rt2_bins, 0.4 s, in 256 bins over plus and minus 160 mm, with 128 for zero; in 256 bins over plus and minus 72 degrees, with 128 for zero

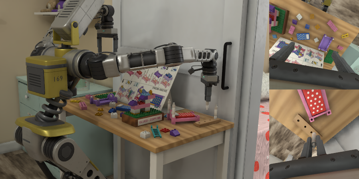R 519 -462 120, 0 0 -100, 68 73 0, 13. L 338 48 324, 0 0 -100, 0 100 0, 110. Base. Camera -848 -1238 498, 72 66 -21, 68 -74 1

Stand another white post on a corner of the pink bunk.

0 132 184 133 128 128 120 255 128 128 128 128 128 128 0 128 128 128
